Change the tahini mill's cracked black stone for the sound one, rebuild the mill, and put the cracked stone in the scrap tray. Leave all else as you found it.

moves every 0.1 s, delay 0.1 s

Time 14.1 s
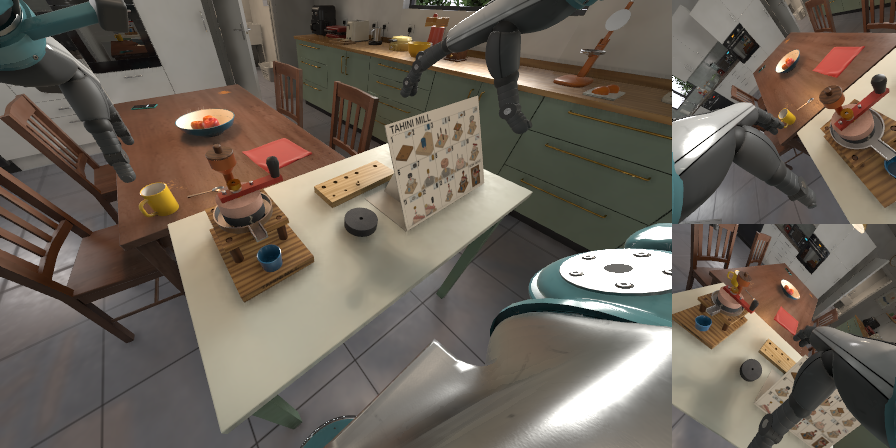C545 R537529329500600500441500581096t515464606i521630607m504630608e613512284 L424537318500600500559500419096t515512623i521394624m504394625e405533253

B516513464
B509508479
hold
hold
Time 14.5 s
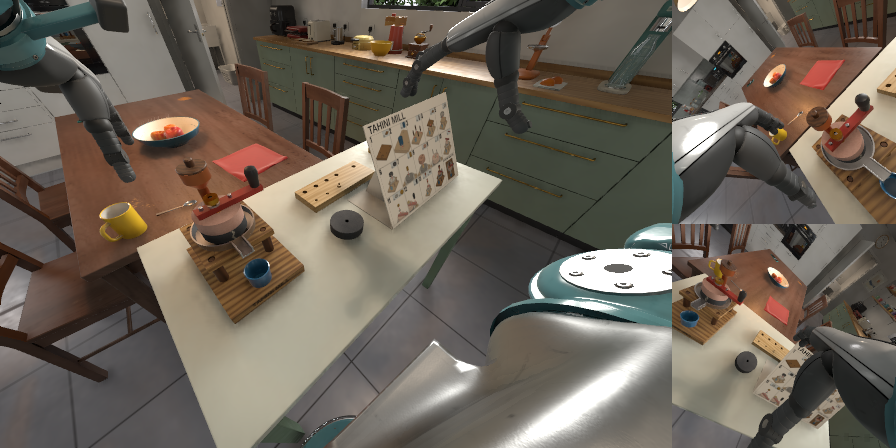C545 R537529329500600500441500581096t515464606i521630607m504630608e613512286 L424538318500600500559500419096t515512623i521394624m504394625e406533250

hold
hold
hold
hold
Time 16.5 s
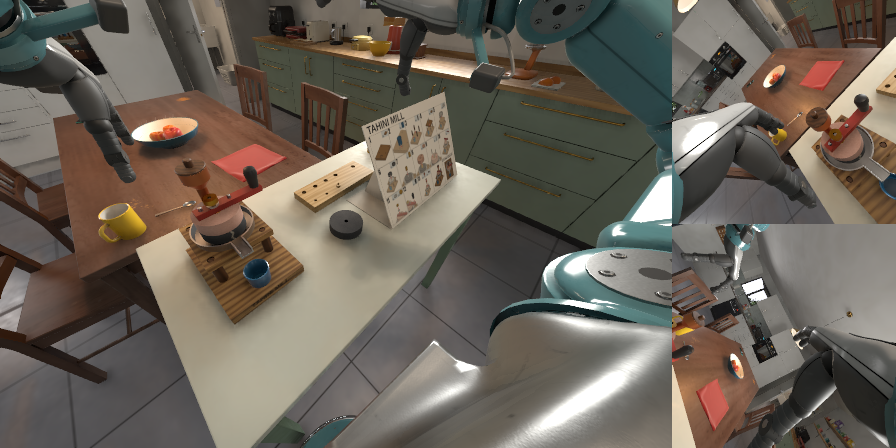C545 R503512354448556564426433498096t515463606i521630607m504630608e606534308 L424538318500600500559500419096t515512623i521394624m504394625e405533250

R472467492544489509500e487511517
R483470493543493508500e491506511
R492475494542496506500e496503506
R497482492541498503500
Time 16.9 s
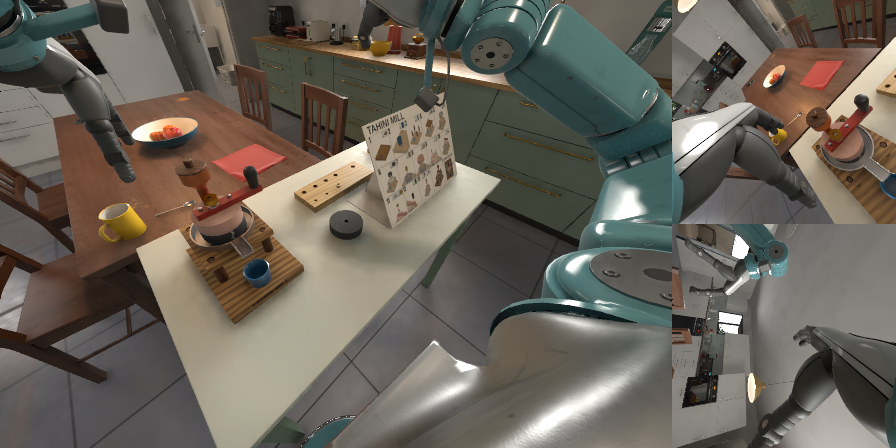C545 R491496351433497575438447442096t515463606i521630607m504630608e602538313 L424538318500600500559500419096t515512623i521394624m504394625e405533250

R497490488540498500500
R495499483541496497500
R491505474544494494500
R486511465549492493500
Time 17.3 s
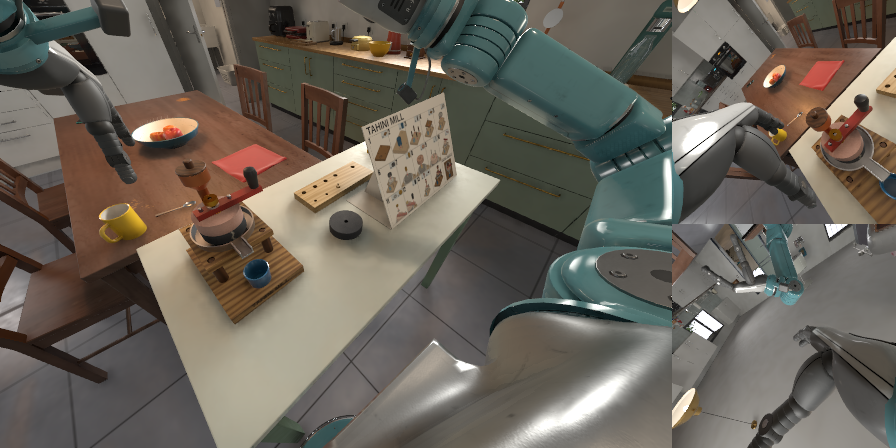C545 R489493343429457556441493419096t515463606i521630607m504630608e601538314 L424538318500600500559500419096t515512623i521394624m504394625e405534250

R482515454555488493500e488501513
R480520446560485493500e484497516
R481527442564483494500e481493517
R484537447565481494500e479490517
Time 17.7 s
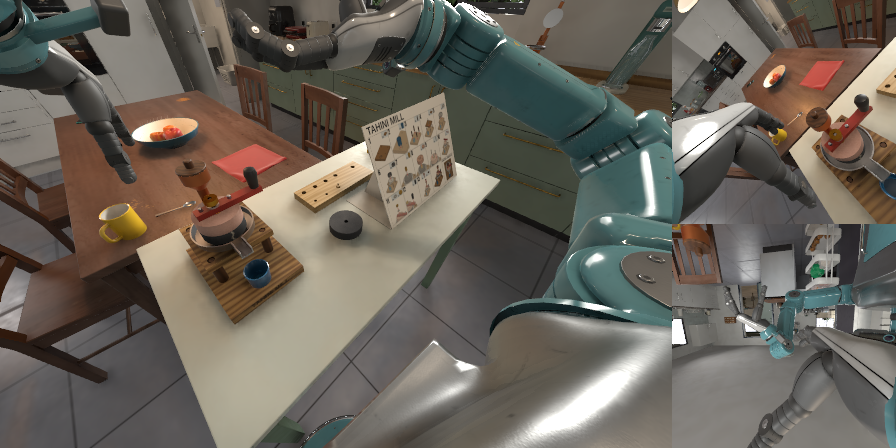C545 R481500318419442493459565436096t515463606i521630607m504630608e595537320 L424538318500600500559500419096t515512623i521394624m504394625e405533250

R489545457564479492500e478486516
R494550470561479490500e478482514
R499551485558479489500e478481512
R503549499556480487500e479481509
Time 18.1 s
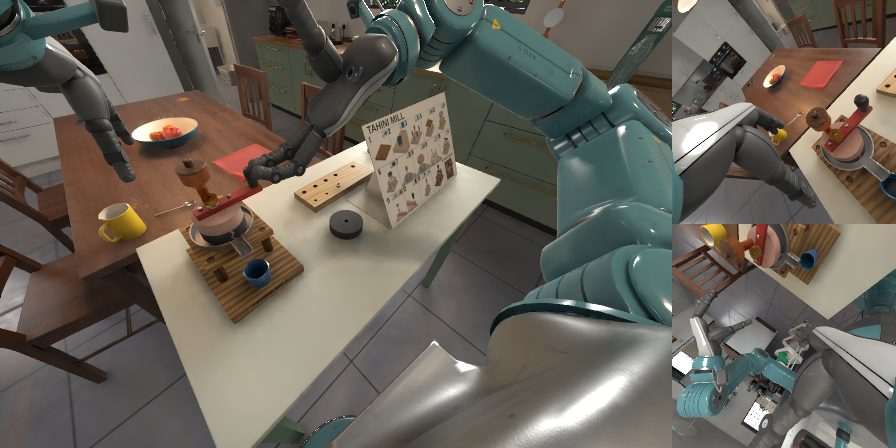C545 R478522302427488432480598505096t515463606i521630607m504630608e586530326 L424538318500600500559500419096t515512623i521394624m504394625e405533250

R507544512553482485500e482478506
R511537522549484483500e483477504
R514528530545486482500e484475501
R515518534542488481500e486476500
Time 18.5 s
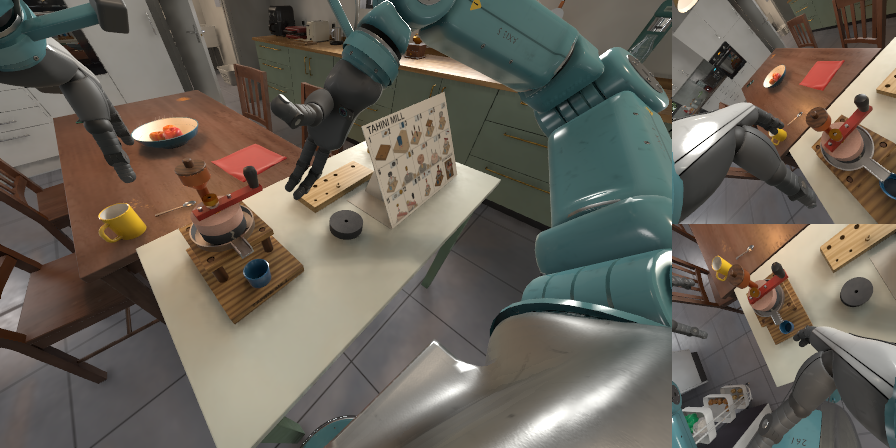C545 R483539309447548430490578561096t515463606i521630607m504630608e579521327 L424538318500600500559500419096t515512623i521394624m504394625e405533250

R517508536538491481500e487477498
R517501535534493481500e489478497
R517495533529495482500e491480496
R517490529525497484500e492483496
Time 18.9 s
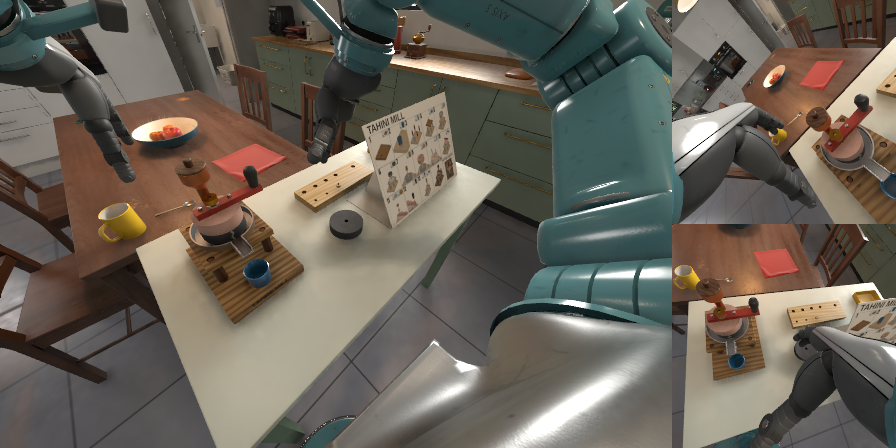C545 R491544325474589462496538592096t515463606i521630607m504630608e574512326 L424537318500600500559500419096t515512623i521394624m504394625e405533250

R516488525522499486500e494486496
R513487521519500488500e495487496
R511488516515500490500e496489496
R509490511510500492500
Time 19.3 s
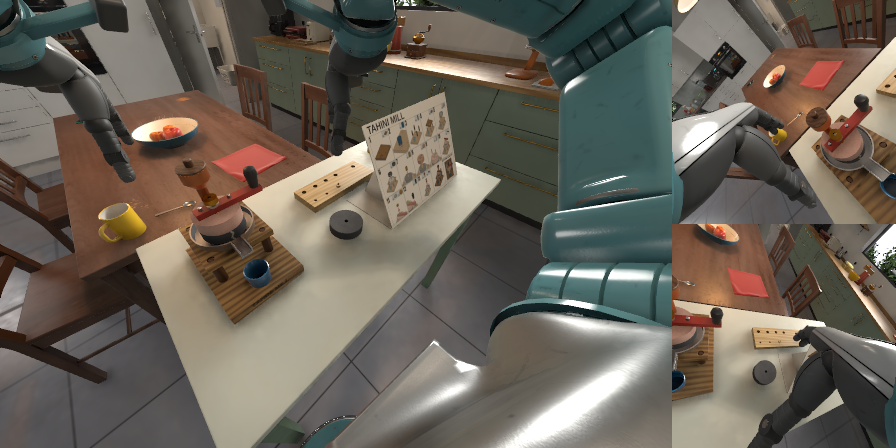C545 R498538337495600493499507600096t515463606i521630607m504630608e572506324 L424538318500600500559500419096t515512623i521394624m504394625e405533250

R506493507507500495500
R503496504504500497500
hold
hold
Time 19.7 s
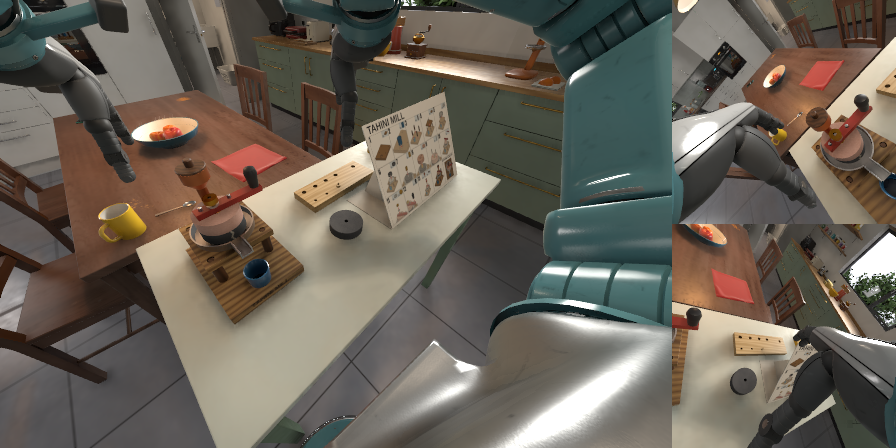C545 R500536340500600500499500600096t515463606i521630607m504630608e571505324 L424538318500600500559500419096t515512623i521394624m504394625e405533250

Rt500501501i500499501m500499501 L501504510500503500500t500499500i500501500m500501500e501497500
Rt500507506i500493506m500493506 L502509521500506500500t500494501i500506501m500507500e502492501
Rt500512510i500488510m500488510 L503514532500509500500t500489501i500511501m500512500e504489501
Rt500511509i500487510m500488510 L503517539500511500500t500485501i500514501m500512500e509488504
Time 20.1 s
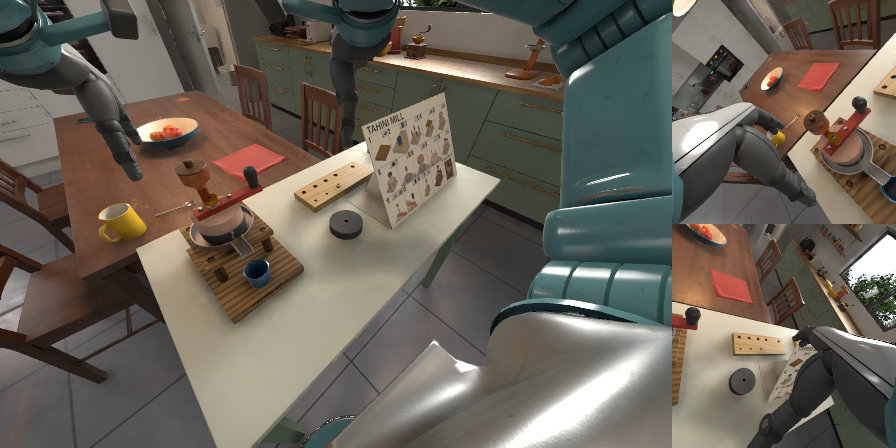C545 R500536340500600500499500600096t515469611i521624612m504625614e571505324 L425541326500600499553500415091t515506624i521401625m504400625e407530251

Rt500509506i500487509m500487509 L503517542501512500500i500511500m500512500e515493508
Rt500506503i500487508m500487508 L503517540501512500500t500487501i500508501m500504500e520498512
Rt500504502i500487507m500487506 L503515533501510500500t500498500i500500499e519498511
Rt500504502i500486504m500487503 L502511524501507500500t500494500i500503500m500502500e515495508
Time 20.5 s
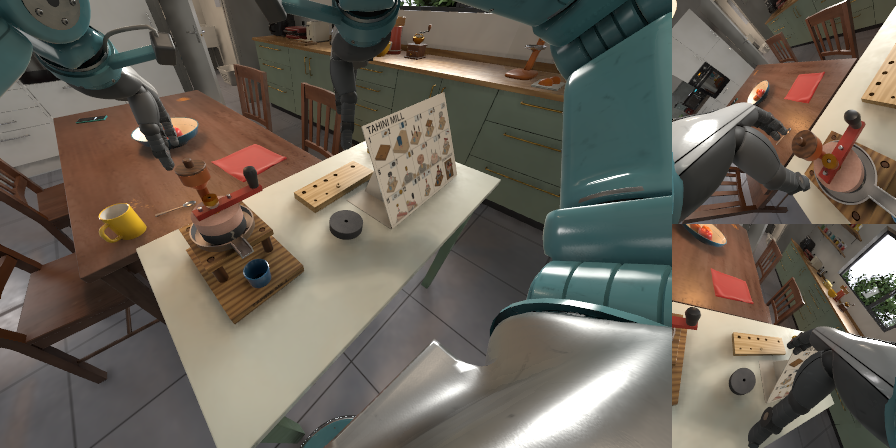C545 R500536340500600500499500600096t515479618i521609623m504609624e571505324 L426548342500600499538499408067t515492625i521412626m504409625e414528255

Rt500505503i500487502m500488501 L501505513t501479497i500513499m500509499
Rt500508504i500490500m500488500 Lt500502500i500501500m500502500
Rt500508504i500490500m500488500 Li500497500
Rt500510504i500487500m500488500
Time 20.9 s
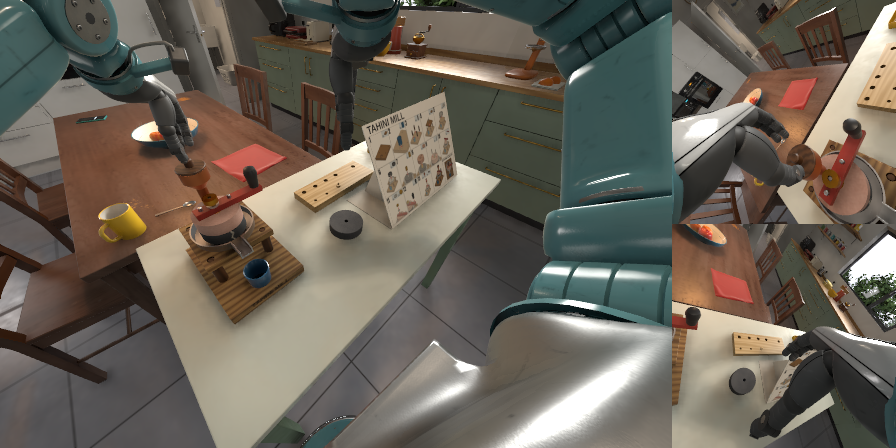C545 R500536340500600500499500600092t515486622i521593625m504594625e571505324 L426549345500600500536500407060t516489625i521415625m504413625e416527256

Rt500511502i500487500m500488500 Lm500499500
Rt500510501i500487500m500488500
Rt500508500i500490500m500488500
Rt500510500i500495500m500495500
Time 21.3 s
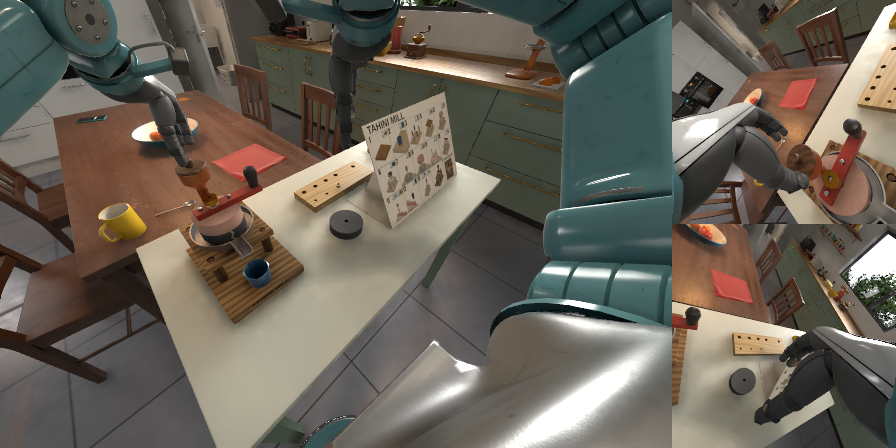C545 R500536340500600500499500600067t515497624i521579625m504581625e571505324 L426549345500600500536500407067t515494625i521412625m504412625e416527256

Rt500512500i500496500m500495500
Rt500512500i500498500
Rt500512500
Rt500506500m500499500
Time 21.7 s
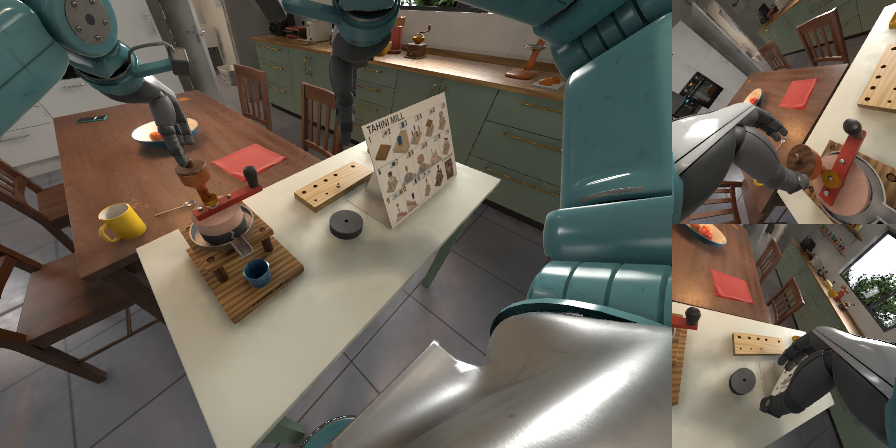C545 R500536340500600500499500600047t515512624i521574625m504574625e571505324 L426549345500600500536500407068t515495625i521412625m504412625e416527256

Rt501509499i500493499m500496499
Rt500501500i501500500m500500501
Rt500504500i500501500m500501500 L500503500
L500510500500501500500e495502498
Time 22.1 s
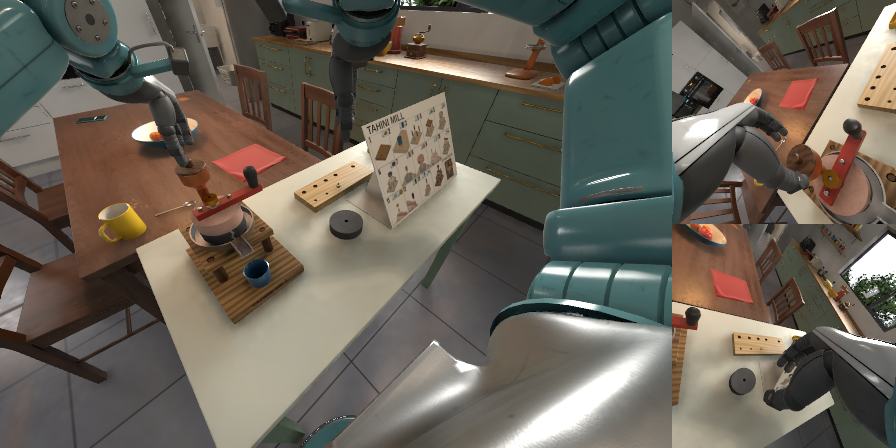C545 R500536340500600500499500600041t515517624i521572625m504573626e571505324 L426550345500600500536500407068t515495625i521412625m504412625e416527256

L500518499e491504496
L500521499
L500522499t500498500i500504500m500504500
L500520500t500492500i500509500m500510500
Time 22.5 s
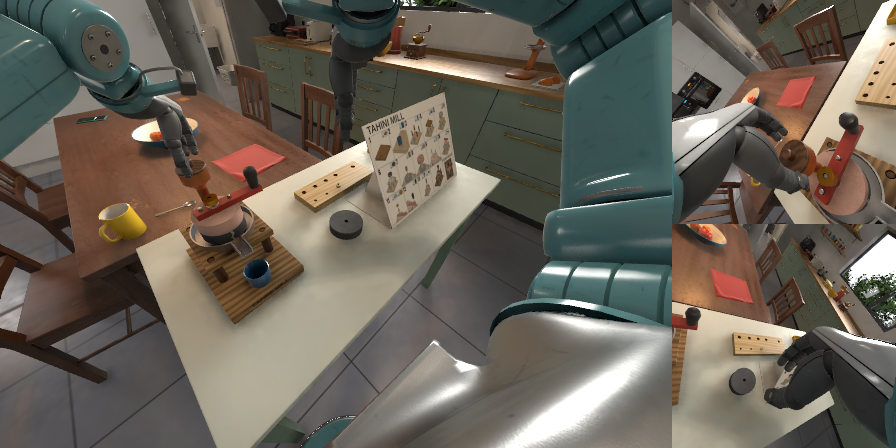C545 R500536340500600500499500600040t515519624i521573625m504574625e571505324 L426558345500600500535500406067t515494625i521413625m504412625e413531255

L500516500t500490500i500512500m500512500
L500508500t500490500i500512500m500512500
Lt500491500i500505500m500505500
Lt500500499i500501500m500500499
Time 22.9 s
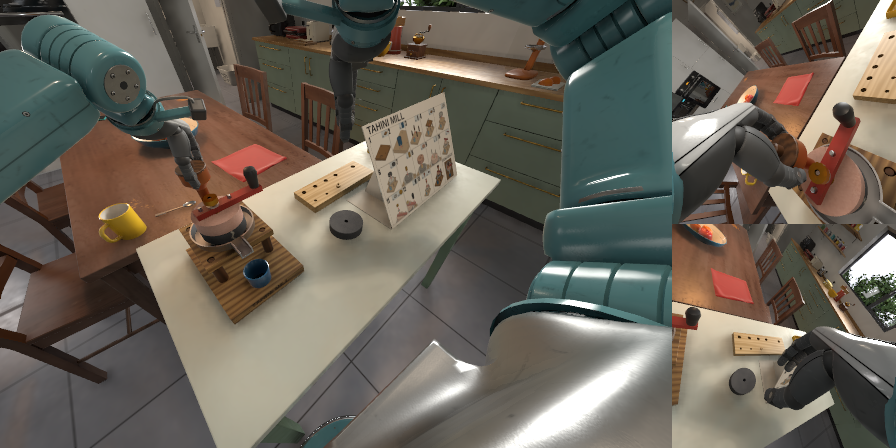C545 R500536340500600500499500600040t515519624i521573625m504574625e571505324 L426562345500600500535500406049t515487625i521424626m504423626e412533255

Lt500489498i500506499m500502499
Lt501480496i499513497m500507498
Lt502474495i499517496m500509498
hold
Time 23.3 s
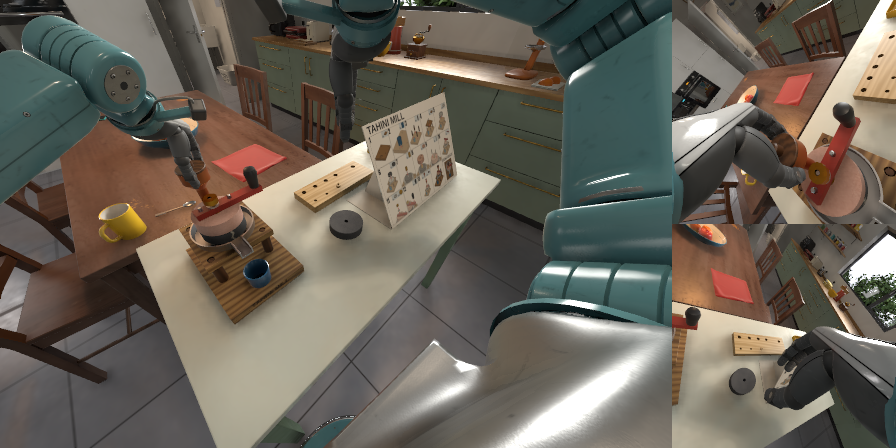C545 R500536340500600500499500600040t515519624i521573625m504574625e571505324 L426562345500600500535500406047t515485624i521424625m504423625e412533255

Lt502473495i500519496m500511498
hold
L500490500
L500477500
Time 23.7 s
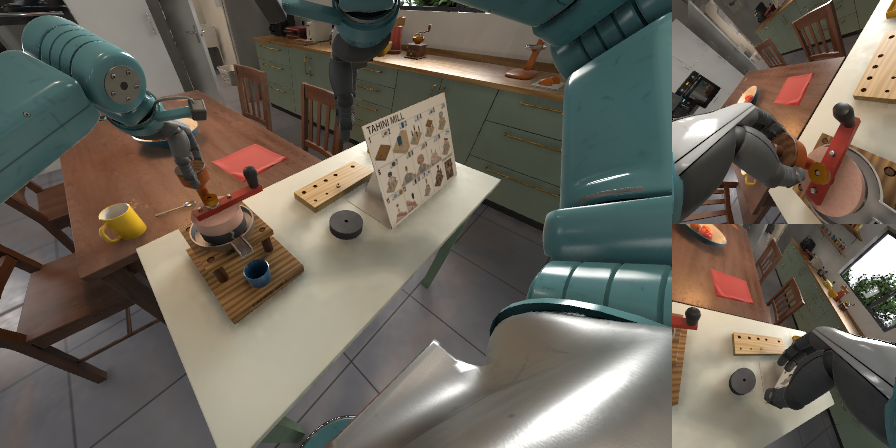C545 R500536340500600500499500600040t515519624i521573625m504574625e571505324 L426562345500600500535500406046t515486624i522425625m504424625e412533255

L496466498500502500500
R500500500 L491463495500504500500
R492503500500502500500 L478480489500505500500
R481508500500504500500e481491501 L464505482500506500500e468507480
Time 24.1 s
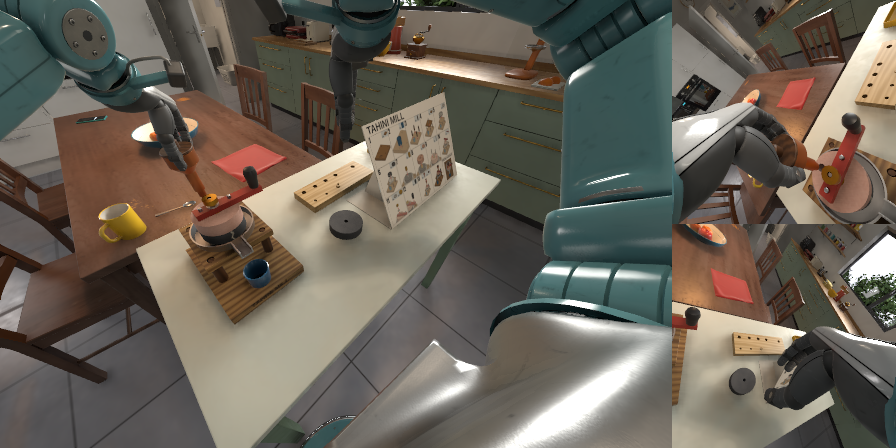C545 R500537340500600500499500600040t515519624i521573625m504574625e570505324 L423548343500600500531501405046t515486624i522426625m504424625e411526253

R467514500500507500500e468484500 L455521477500507500500
R458517500500509500500e456485501 L454525476499508500500
R455518499500510500500e448487500 L456525477499508500500
R454519500500510500500e446487495 L456524477500507499500
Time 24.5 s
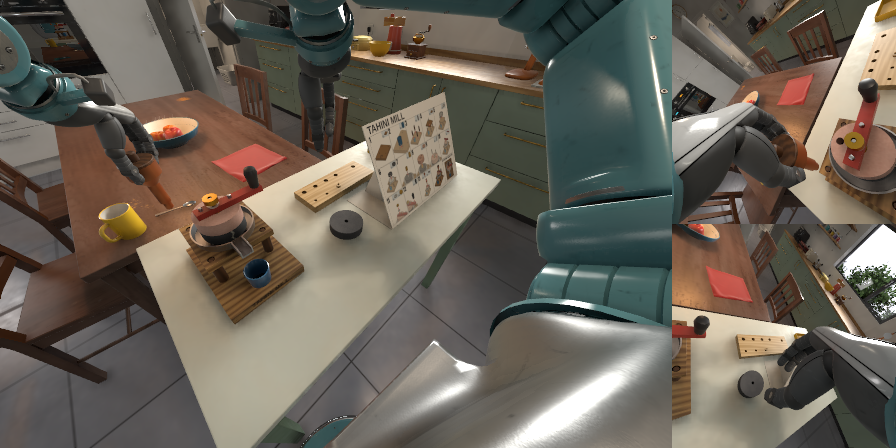C545 R486542340500600500510500599040t515519624i521573625m504574625e553499324 L405557334499600500521500402046t515486624i522426625m504424625e396534242

R453519500501510501500e446491493 L456523477500507499500
R453520499501510501500 L455524477500507500500
R453520500500510501500 L456523477500507500500
R453520500500510500500 L457524477499507500500
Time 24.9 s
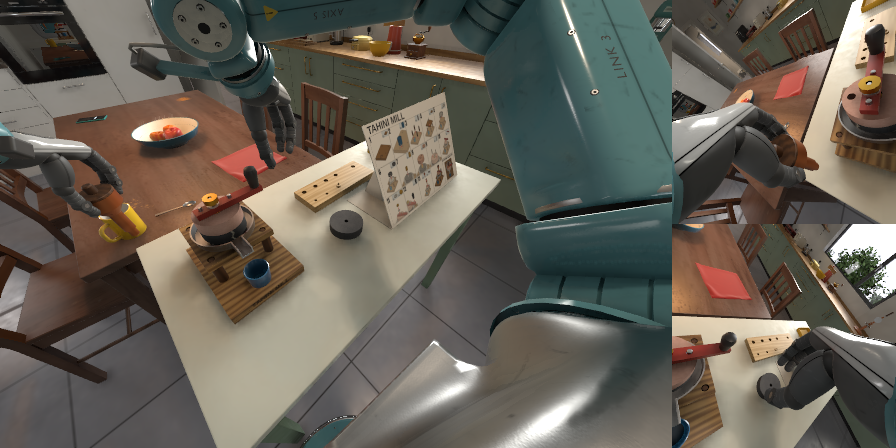C545 R463552339500600500527500596040t515519624i521573625m504574625e529498321 L384568323500600500510500400046t515486624i522426625m504424625e386542230

R453519500500510500500 L462520480500506500500
R453519499500510501500 L471516485500505500500
R454519500501510501500 L483509491
R454519500501509501500e446531477 L494503497
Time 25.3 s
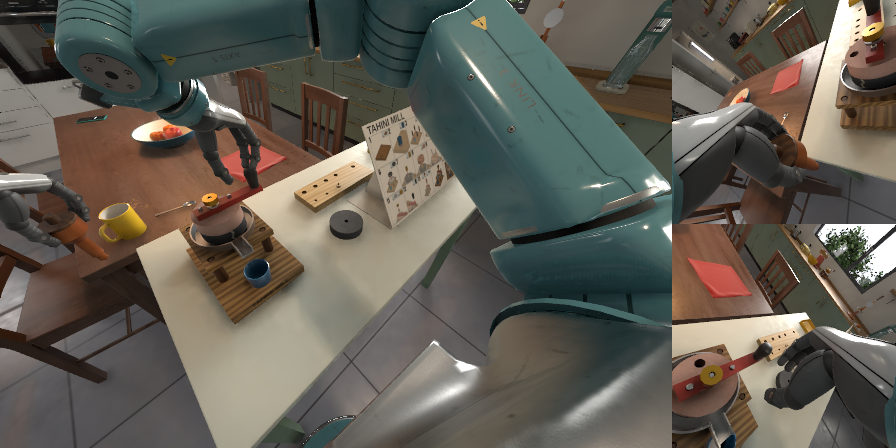C545 R446559339500600499540501592040t515519624i521573625m504574625e506506315 L372575316500600500503500400046t515486624i522426625m504424625e383546224

R461516500501508501500e454534478
R471513500500506501500e465531479 Le500500501
R484507501500504500500e480520485
R494502500
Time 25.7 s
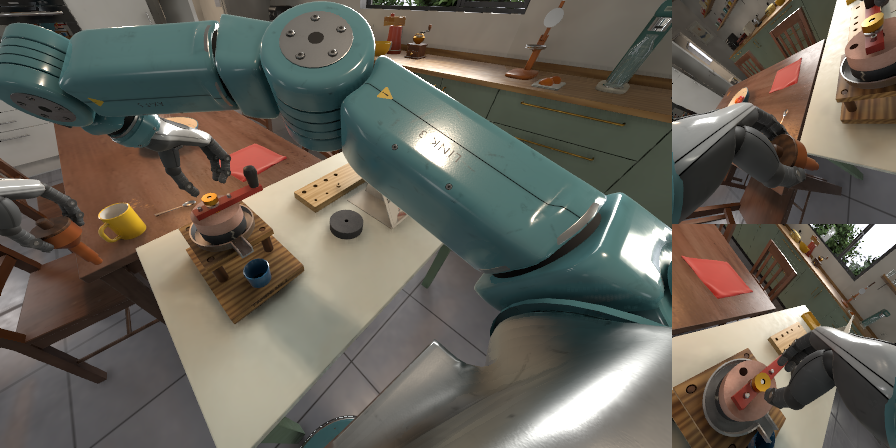C545 R431565339500600499549501587040t515519624i521573625m504574625e490518305 L372575316500600500502500400046t515486624i522426625m504424625e384546224

hold
hold
R500500501
hold
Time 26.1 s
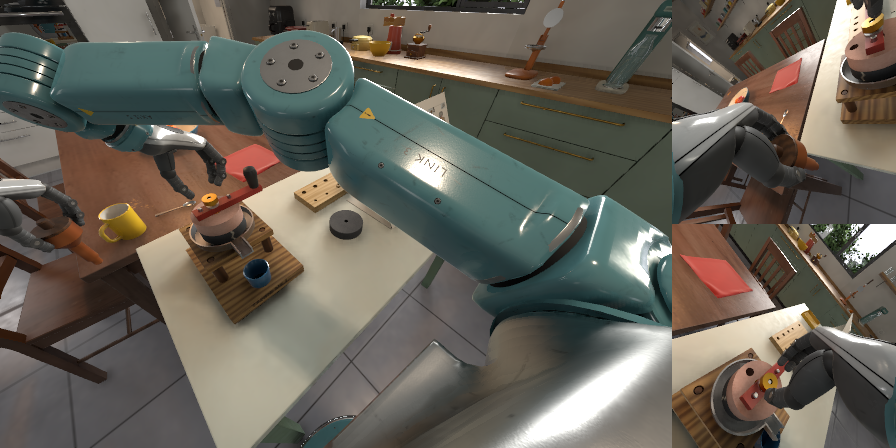C545 R430566339500600500550500587040t515519624i521573625m504574625e490519305 L372575316500600500503500400046t515486624i522426625m504424625e383546224

hold
R500507501
R499514501501500501500t500503500i500498500m500497500e501512507
R499518501t500508500i500493500m500492500e500516508
R500516501t500512500i500489500m500488500e501515507
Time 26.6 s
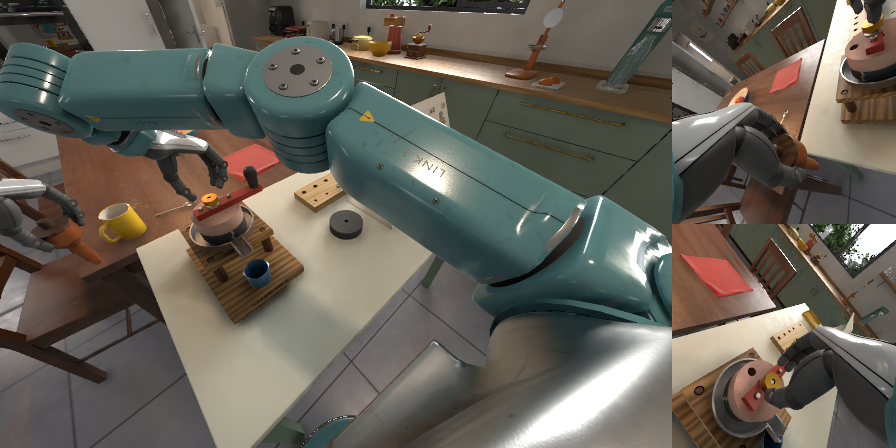C545 R430570339499600500550500587035t515522624i521571625m504571625e490523307 L372575316500600500502500400046t515486624i522426625m504424625e383546224

R500509500t500502500i500499500m500499500
Rt501509498i500496499m500498499
Rt501518494i500492497m500496497
Rt502525491i500486495m500492497
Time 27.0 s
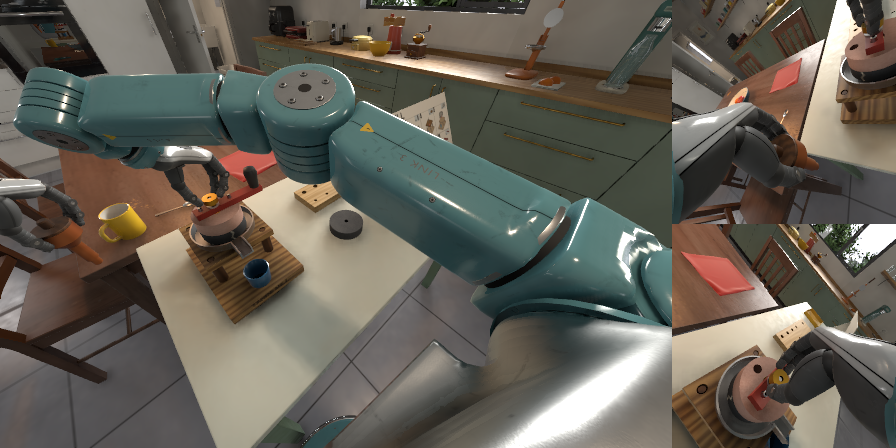C545 R430572339499600501550500587025t516527624i521566625m504568625e490525308 L372575316500600500503500400046t515486624i522426625m504424625e383546224

Rt502522492
Rt501522492i499488496m501491497 L500500500
Rt500521493 Lt503472494i498517496m501510497
R501499500500495500500
R502499500500485500500
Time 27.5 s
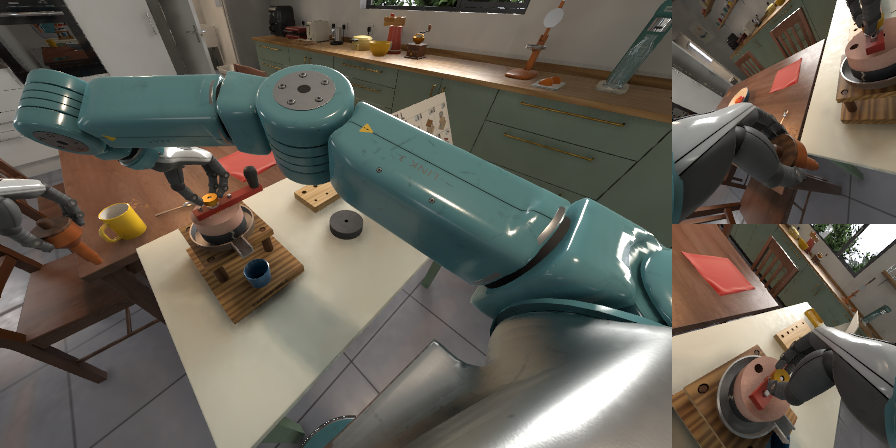C545 R430573339499600501549500587020t517530623i521563624m504567624e491525309 L372575316500600500502500400046t516486624i521426625m504424625e384546224

R502499500500478500500
R502499500500474500500
R502500500500471499500
R502500500500468499500
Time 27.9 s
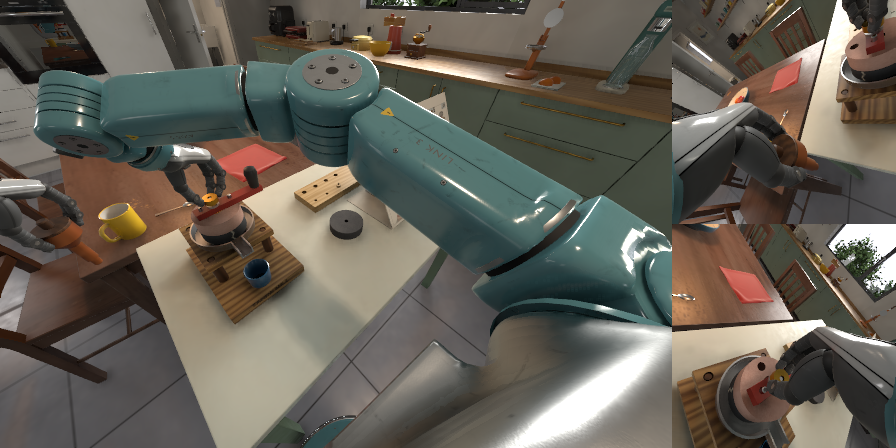C545 R430573339499600501519500598020t518530623i521563624m504566624e500522317 L372575316500600500503500400046t516486624i520426625m504425625e384546224

R502500500500466500500t497521493
R502500500500464500500
R503500501500457500500
R503500501500448500500
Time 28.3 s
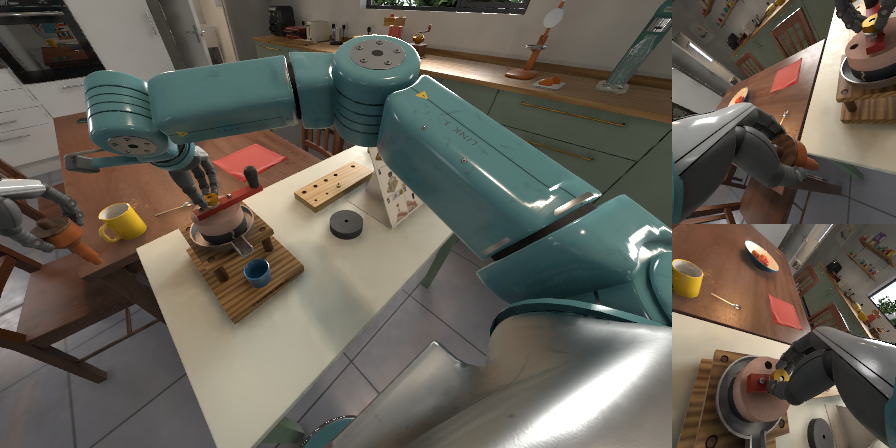C545 R430573338500600501460499592020t518530624i521563624m504566624e513521326 L372575316500600500503500400046t516486624i520426625m504425625e384546225

R503500501500445500500
R503500501500449500500
R502499502500460500500
R502499503500473500500 Lt501472494
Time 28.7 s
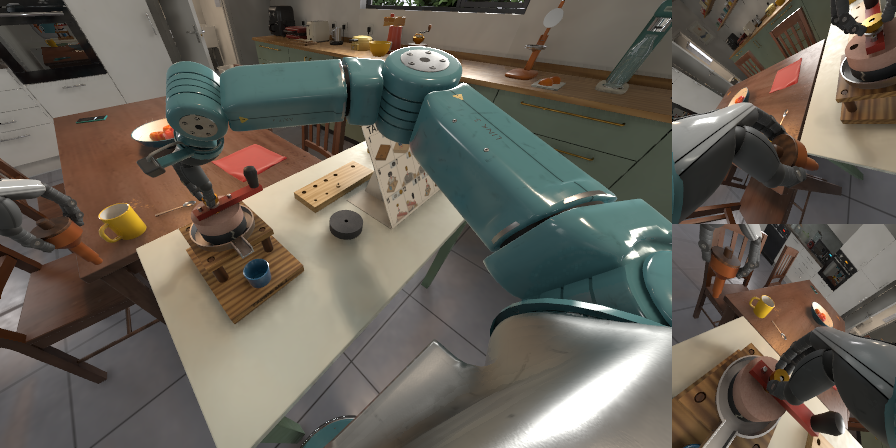C545 R430572338500600500410500544020t518530624i521563624m504567625e526526332 L372575316500600500503500400046t516486624i520426625m504425625e383546224

R501499503500484501500
Rt496521492
hold
hold
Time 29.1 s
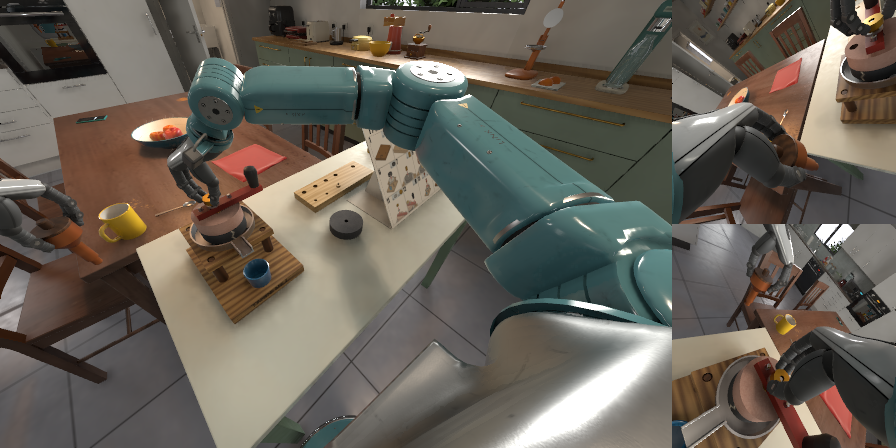C545 R431572338499600500405499530020t517530624i521563624m504567625e527528333 L371575316500600500503500400046t516486624i520426625m504425625e383546225

R500500501500500500500
hold
R500500501
hold
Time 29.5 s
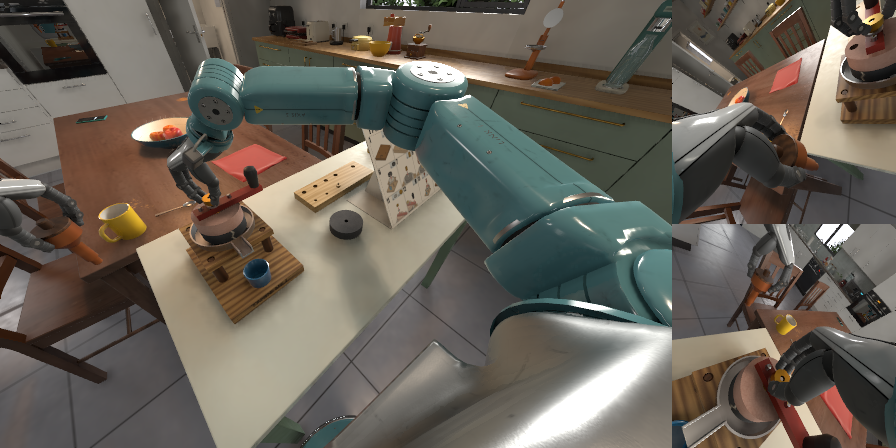C545 R431573337499600500405499530020t516530623i521563624m504567625e527528333 L371575316500600500503500400046t516486624i520426625m504425625e383546225

Rt499513496i500494498m500494498
Rt500502500i500499500m500499500
Rt501499500i500501500m500501500
Rt500499500i500502500m500501500
Rt500499500i500502500m500502500 Lt500472494i500517496
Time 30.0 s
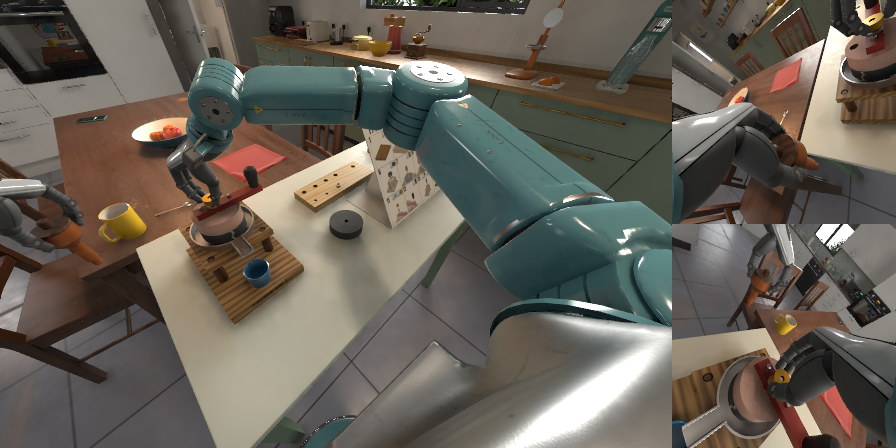C545 R431572337499600500405499530024t516527624i521564624m504569625e527528333 L372575316500600500503500400046t516486624i520426625m504425625e383546224

Rt500498500i500503500m500503500
hold
Rm500501500
R500500500500507500500i500499500m500499500
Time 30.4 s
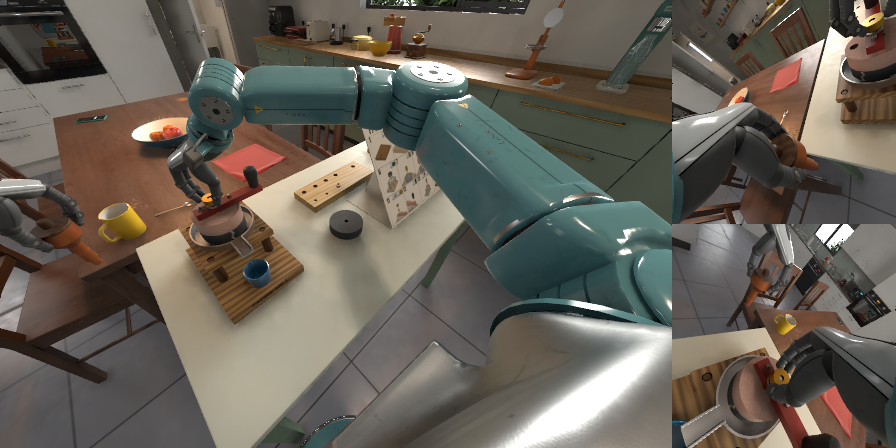C545 R431573338499600500405499530029t516526624i521567624m504571625e527528333 L372575316500600500503500400046t514486624i521426625m504424625e383546224

R500500501500525500500e493494497
R500500502500542500500t500498500i499500500
R499500503500552500500
R499499502500558500500
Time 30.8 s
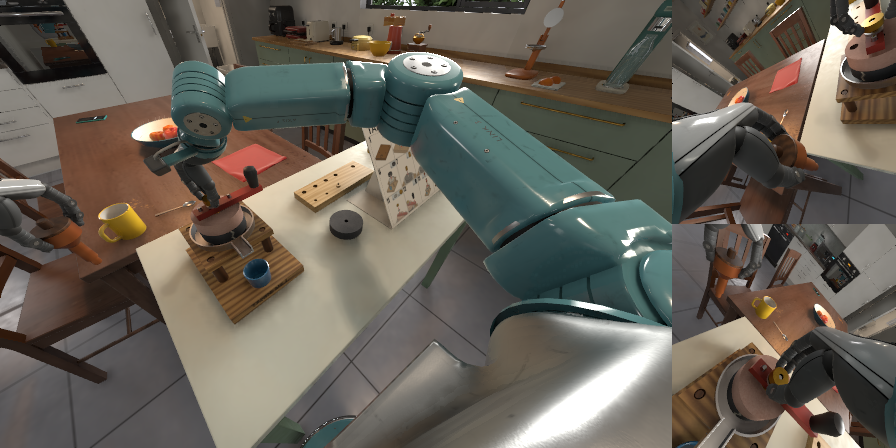C545 R431573338500600500433500574029t516524624i521567624m504570625e521524330 L372575316500600500503500400046t514486624i521426625m504424625e383546224

R499500502500561500500
R499500501501561500500t499500500i501502501m500499500
R499500500501556500500t499504500i501499501m500496500 Lt503473494
R500500500500549500500t499499500
